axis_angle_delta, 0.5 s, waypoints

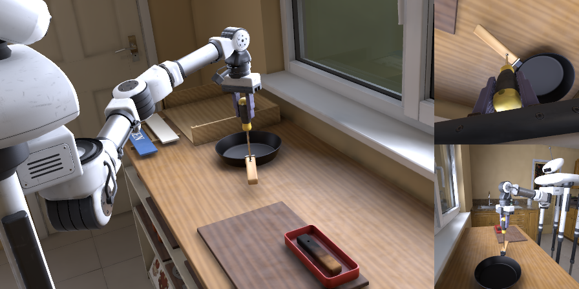R 832 318 223, 2 -2 -100, -37 93 -2, 33. Base. Camera 74 -891 760, 43 81 -40, 85 -52 -12

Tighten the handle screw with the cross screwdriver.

position: 0.1 0.1 0.3; rotation: -0.02 0.02 1.00 61.9; gripper: 2.4
base: 0.0 0.0 0.0
